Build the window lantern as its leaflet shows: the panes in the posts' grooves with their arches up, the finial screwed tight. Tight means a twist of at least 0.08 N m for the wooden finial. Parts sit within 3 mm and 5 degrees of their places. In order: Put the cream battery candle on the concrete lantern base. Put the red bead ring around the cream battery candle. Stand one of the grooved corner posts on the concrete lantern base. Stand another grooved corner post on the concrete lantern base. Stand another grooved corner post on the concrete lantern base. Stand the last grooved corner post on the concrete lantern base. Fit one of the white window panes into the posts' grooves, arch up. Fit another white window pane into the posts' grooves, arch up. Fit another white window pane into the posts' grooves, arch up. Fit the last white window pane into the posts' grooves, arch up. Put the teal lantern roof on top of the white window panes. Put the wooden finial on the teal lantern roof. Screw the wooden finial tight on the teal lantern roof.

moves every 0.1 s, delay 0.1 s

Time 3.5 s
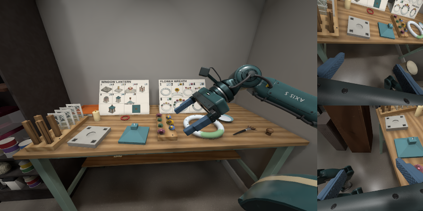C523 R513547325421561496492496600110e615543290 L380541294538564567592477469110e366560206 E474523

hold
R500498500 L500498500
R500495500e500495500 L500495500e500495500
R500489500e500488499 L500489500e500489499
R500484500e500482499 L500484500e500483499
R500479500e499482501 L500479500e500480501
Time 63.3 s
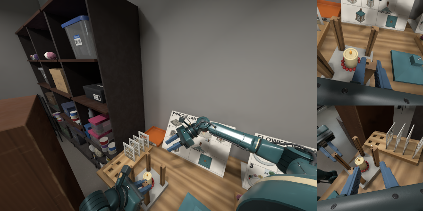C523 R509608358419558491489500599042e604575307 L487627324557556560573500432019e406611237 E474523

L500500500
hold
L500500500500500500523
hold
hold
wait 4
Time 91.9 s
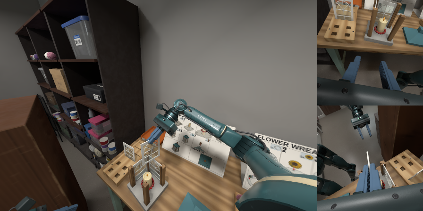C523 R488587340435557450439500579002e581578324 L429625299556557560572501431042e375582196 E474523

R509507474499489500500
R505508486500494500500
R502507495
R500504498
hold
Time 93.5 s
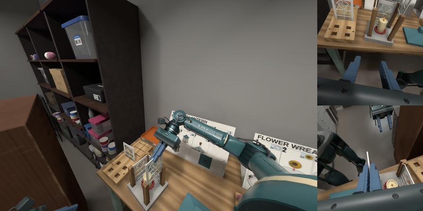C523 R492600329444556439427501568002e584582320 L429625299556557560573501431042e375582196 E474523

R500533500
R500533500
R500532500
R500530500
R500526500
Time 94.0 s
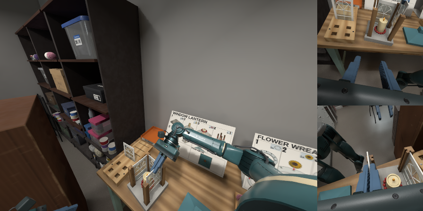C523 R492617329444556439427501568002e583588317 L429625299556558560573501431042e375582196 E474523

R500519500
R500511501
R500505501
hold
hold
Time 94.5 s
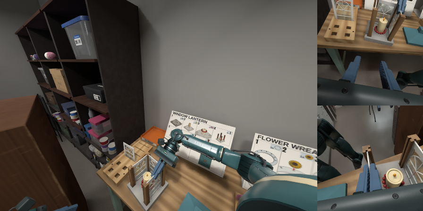C523 R492625329444556439427501568002e582591316 L429625299556557560573501431042e375582196 E474523

R500501500500500500523
hold
hold
hold
hold
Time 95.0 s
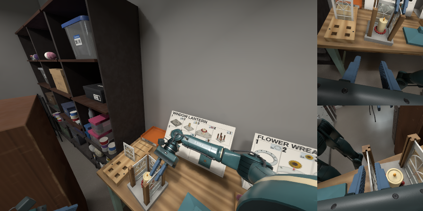C523 R492626329444556439427501568022e582591316 L429625299556557560573501431042e375582196 E474523

hold
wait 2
R501494500
R501487502500501500500
R497482507501505499500
R491480513502509498500
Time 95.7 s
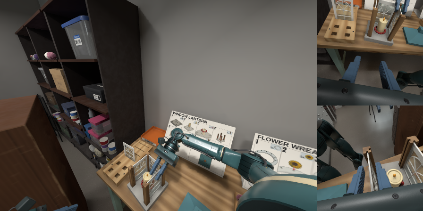C523 R493623329444556439427501568025e582590316 L429625299556557560573501431042e375582196 E474523

R485485519502513497500
R481491522502516496500
R479496523502518496500
R479497523503518496500
R480498523503518496500
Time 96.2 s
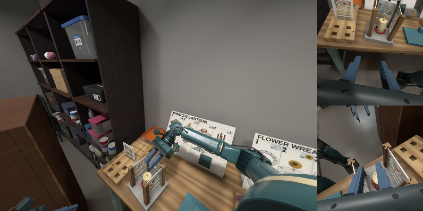C523 R485617339435562456445502584025e581587318 L429625299556558560573501431042e375582196 E474523

R480499524502518496500
R480500524501518495500
R480500524501518495500
R480500524501518495500
R481501524501518495500
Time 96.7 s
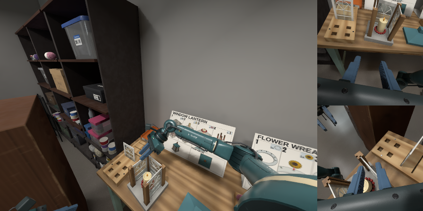C523 R474616351430569480475503597025e575586322 L429625299556558560573501431042e375582196 E474523

R481501523501518495500
R481501523500519495500
R481501523500519495500
R482501523500518495500
R482502523499518495500
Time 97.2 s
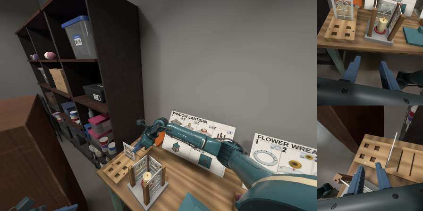C523 R464617363434575503508503600025e566585326 L429625299556558560573501431042e375582196 E474523

R482504523498518495500
R483506522498518496500
R484507521498518496500
R485508520498517496500
R486508517498515496500
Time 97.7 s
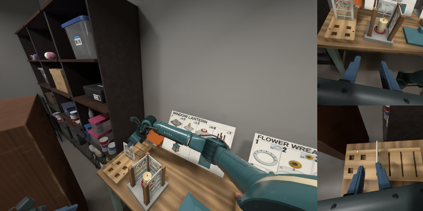C523 R455620375445581520539504592025e551583329 L429625299556558560573501431042e375582196 E474523

R490506512499511497500
R494504508500507498500
hold
R499500501500501500500
R500500500
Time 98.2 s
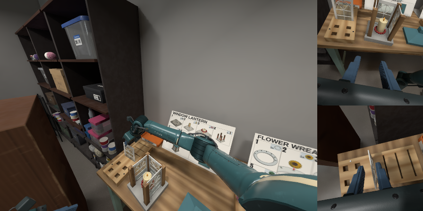C523 R450622381453584527555504584025e542582330 L429625300556558560573501431042e375582196 E474523

hold
R500501500
R500504500
R499509501
R498515501
R498519502500500500494
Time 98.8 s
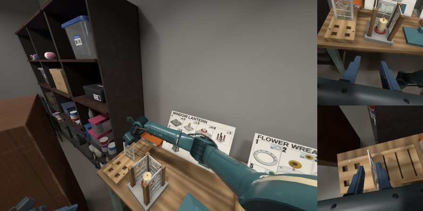C523 R450624381453584527555504584025e541583329 L429625299556557560573501431042e375582196 E474523

R498517502
R498512501
R499506500
hold
hold
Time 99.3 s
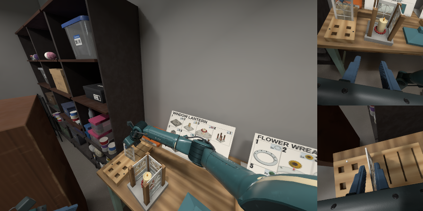C523 R449631382453584527555504584019e540585328 L429625299556557560573501431042e375582196 E474523

R500500500500500500481
R500500500
hold
hold
R500499500
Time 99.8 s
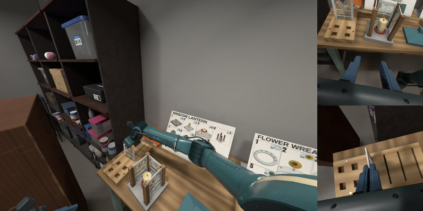C523 R449631382453584527555504584002e540585328 L429625299556557560573501431042e375582196 E474523

R500494500
R501488501
R501478501
R501473501
R500475500500500500500
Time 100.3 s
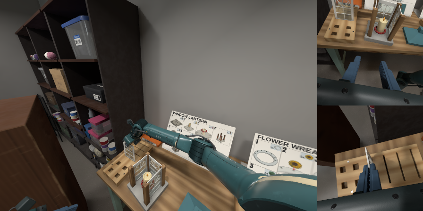C523 R449627382453584527555504584002e540583329 L429625300556557560573501431042e375582196 E474523

R500483500
R500492500
hold
hold
R501495498
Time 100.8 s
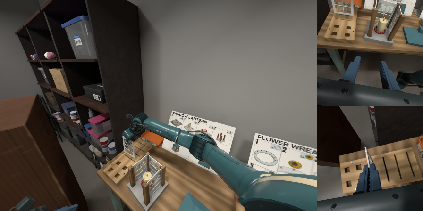C523 R449619382453584527555504584002e541580330 L429625299556557560573501431042e375582196 E474523

R502488496
R504476492500502500500
R506467488
R508459484501503500500
R509457480501503500500
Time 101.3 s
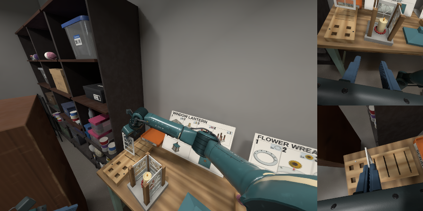C523 R452608378453584528557504582002e544577332 L429625299556557560572501431042e375582196 E474523

R512460474500503499500
R515465468500503499500
R518475462500504499500
R519482458500504499500
R520490455500503499500
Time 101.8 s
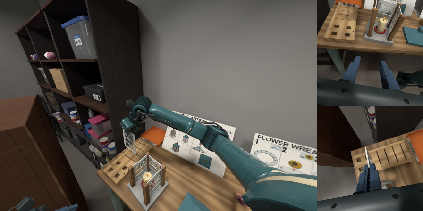C523 R459590362456584533562502578002e551572333 L429625299556557560572501431042e375582196 E474523

R521495454500503499500
R521500454500503499500
R521503455500503499500
R519505459500503499500
R516507465
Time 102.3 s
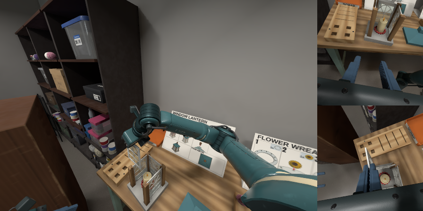C523 R470588339459584536566500575002e559573332 L429625299556557560572501431042e375582196 E474523

R509509477499501499500
R504509489499501499500
R501506497
R500504499
hold
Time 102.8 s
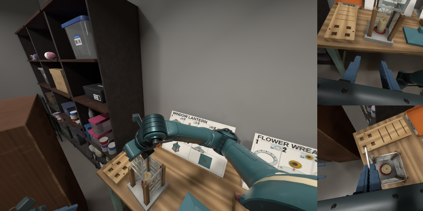C523 R474591331460584537568500573002e561575331 L429625299556557560573501431042e375582196 E474523

hold
hold
R500503500
R500505500501500501500
R500507501
R500507501
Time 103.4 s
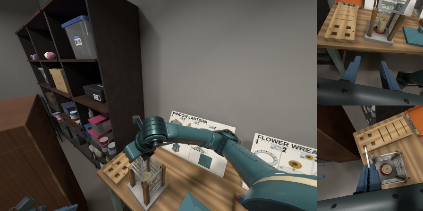C523 R474593330460584537568500574002e562576331 L429625299556557560573501431042e375582196 E474523

R500512501
R500518500
R501525500
R501530500
R500532500
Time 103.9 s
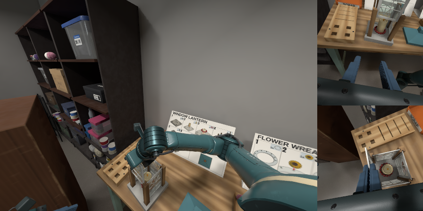C523 R474602331460584537568500573002e564580329 L429625299556557560573501431042e375582196 E474523

R500533500
R500533500
R500532500
R500530500
R500526500
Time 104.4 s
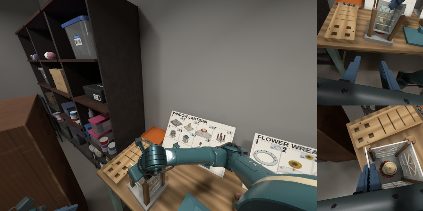C523 R474619331460584537568500573002e568587324 L429625299556558560573501431042e375582196 E474523

R500519500
R500511500
R500505500
hold
hold
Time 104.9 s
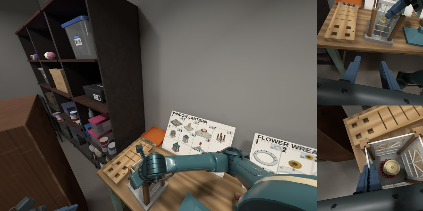C523 R474626331460583537568500573002e570590322 L429625300556557560573501431042e375582196 E474523

hold
R500501500500500500523
hold
hold
hold
R500499500
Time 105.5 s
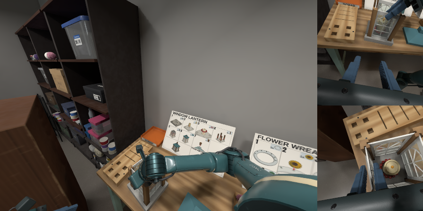C523 R474627331460584537568500573016e570590322 L429625299556557560573501431042e375582196 E474523

hold
hold
hold
R500495500 L497498500499501500500
R501489499 L494494500499504501510
R501479498 L488488500498507502500
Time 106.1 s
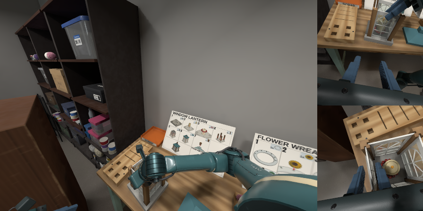C523 R474626331460584537568500573025e570590322 L429625299556558559572500431042e375582196 E474523

R502471498 L484481500497510503512
R502465498 L482474500497513504500
R502467498 L481470499497516505507
R501475499 L480470499497516505500
R500484500 L479472499497516505500
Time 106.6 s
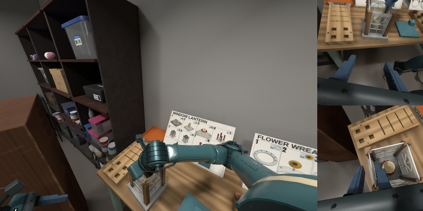C523 R475611330459583537568500573025e568585325 L420614299563564544557501418066e373578201 E474523

R500493500 L481480499497514505500
L482489500498512504500
R500500500 L486497500498509503500
L491501500499506502500
L496502500
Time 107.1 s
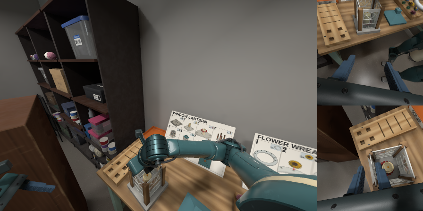C523 R475607330460583537568500573025e567583327 L411605299566570527538501407066e371576210 E474523

hold
hold
hold
B499500495
B497499487
B495498477
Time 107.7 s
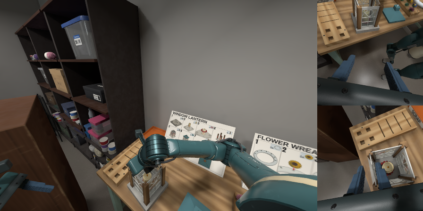C523 R475607330460584537568500573025e567583326 L410606299566571524534500406066e372576211 E474523

B493497467
B491497458
B490496450
B488496442
B487495435
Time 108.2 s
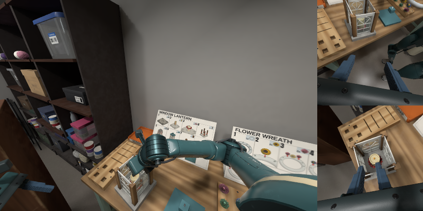C523 R478603327460584538569500573025e570580323 L413602297566571524533500406066e374573209 E474523

B485495429
B484494425
B483494420
B483494417
B483494416
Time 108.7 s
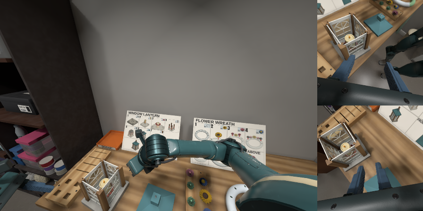C523 R475604329461583538570500571025e567580323 L409603300567571523532500405066e369573213 E474523

B483494416
B482494416
B482494418
B483495421
B485495425
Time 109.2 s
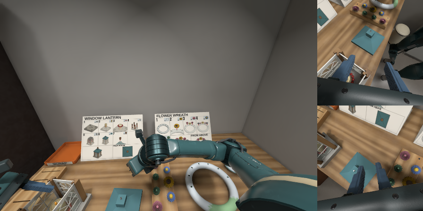C523 R485603330460583538569500572025e577579325 L419601300567571523533500406066e380572213 E474523

B486495431
B487495437
B488496444
B490496451
B492497460
